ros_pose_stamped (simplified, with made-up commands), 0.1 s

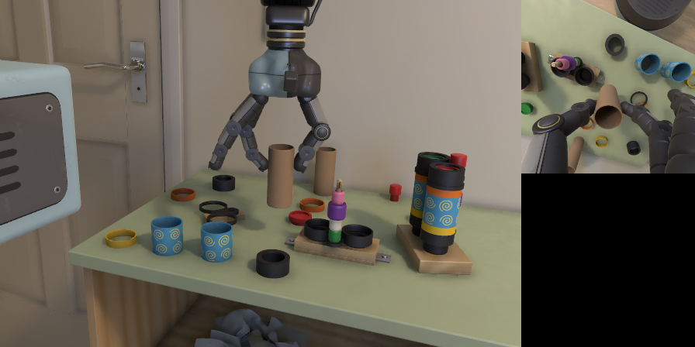R 707 -6 924, 0 -1 -100, -44 90 -1, 38, tips 0 -31 176, 30 105 171, 0 30 178, -30 105 171. Camera -14 -318 1144, 86 42 -30, 44 -90 3
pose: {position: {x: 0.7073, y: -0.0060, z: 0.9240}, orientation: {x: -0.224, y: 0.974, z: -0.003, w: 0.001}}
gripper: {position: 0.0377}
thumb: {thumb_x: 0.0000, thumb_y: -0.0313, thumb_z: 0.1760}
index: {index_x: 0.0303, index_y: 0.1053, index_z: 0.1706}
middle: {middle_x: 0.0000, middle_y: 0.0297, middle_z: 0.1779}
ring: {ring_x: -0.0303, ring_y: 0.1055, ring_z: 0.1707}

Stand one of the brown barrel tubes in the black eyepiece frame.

pose: {position: {x: 0.7078, y: -0.0519, z: 0.9249}, orientation: {x: -0.235, y: 0.972, z: -0.003, w: 0.000}}
gripper: {position: 0.0227}
thumb: {thumb_x: 0.0000, thumb_y: -0.0269, thumb_z: 0.1744}
index: {index_x: 0.0303, index_y: 0.1057, index_z: 0.1709}
middle: {middle_x: 0.0000, middle_y: 0.0232, middle_z: 0.1764}
ring: {ring_x: -0.0303, ring_y: 0.1051, ring_z: 0.1709}
